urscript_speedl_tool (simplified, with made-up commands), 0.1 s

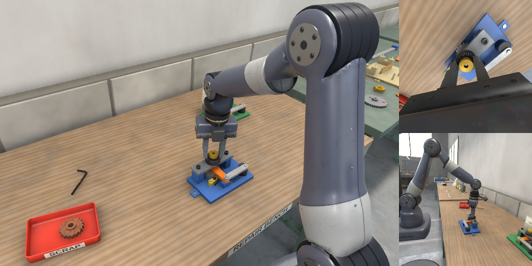R 70 549 644, 0 100 0, 99 0 12, 35. Base. Camera 641, 3 59 80, 100 -5 0

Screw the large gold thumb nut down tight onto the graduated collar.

speedl(in_tool([-0.006, 0.003, -0.007, 0.01, 0.07, 2.02]), a=5)
rq_move(255)
set_base([0.000, 0.000, 0.00])
